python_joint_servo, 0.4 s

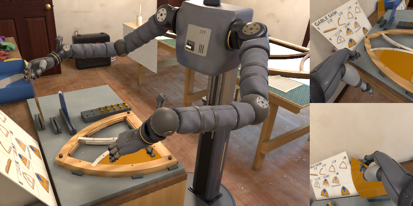R joints 22 50 -7 77 95 -32 21, 664 -420 249, 51 75 -42, 85 -51 13, 0, tips 21 65 112, 22 74 126, 4 73 125, -10 40 66, -21 39 60. L joints 59 35 -47 65 92 -78 -25, 612 197 194, -31 -22 -93, -66 75 4, 96, tips 15 12 123, 21 -106 124, 4 -106 125, -13 -107 122, -28 -104 102. Torso joints 829. Base. Camera 1055 768 761, -60 -65 -47, -75 66 3
right.servo_j([0.377, 0.865, -0.125, 1.338, 1.657, -0.562, 0.365])
right.gripper.move(0.000)
right.move_thumb(0.021, 0.065, 0.112)
right.move_index(0.022, 0.074, 0.126)
right.move_middle(0.004, 0.073, 0.125)
right.move_ring(-0.010, 0.040, 0.066)
right.move_little(-0.021, 0.039, 0.060)
left.servo_j([1.022, 0.618, -0.817, 1.137, 1.600, -1.356, -0.436])
left.gripper.move(0.096)
left.move_thumb(0.015, 0.012, 0.123)
left.move_index(0.021, -0.106, 0.124)
left.move_middle(0.004, -0.106, 0.125)
left.move_ring(-0.013, -0.107, 0.122)
left.move_little(-0.028, -0.104, 0.102)
torso.move(0.829)
base.move(0.000, 0.000, 0.000)

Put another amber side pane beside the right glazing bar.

right.servo_j([0.661, 0.858, -0.357, 1.328, 1.435, -0.733, 0.769])
right.move_thumb(0.024, 0.081, 0.098)
right.move_index(0.022, 0.060, 0.124)
right.move_middle(0.004, 0.065, 0.122)
left.servo_j([1.021, 0.618, -0.817, 1.138, 1.600, -1.356, -0.436])
